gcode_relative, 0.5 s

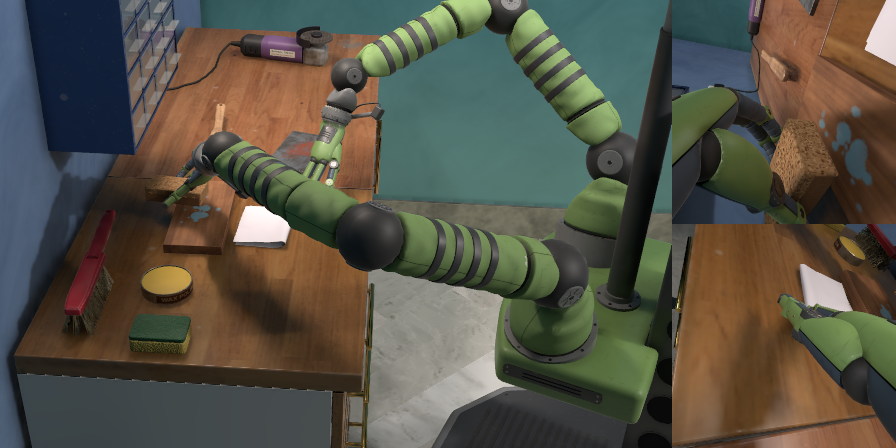R 596 50 869, -1 -6 -100, 10 99 -6, 31, tips 62 122 85, 27 163 112, 4 174 119. L 811 299 942, 68 12 -72, -24 97 -7, 68, tips 14 4 146, 23 -78 144, 6 -80 144. Camera -196 1643 1921, 37 -76 -54, -89 -45 2

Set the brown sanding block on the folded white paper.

T1 G91 G1 X-0.2 Y0.6 Z0.0 A0.0 B0.0 C0.0 S30.3
T2 G91 G1 X-37.9 Y-13.2 Z4.6 A0.2 B-0.2 C-19.9 S53.1
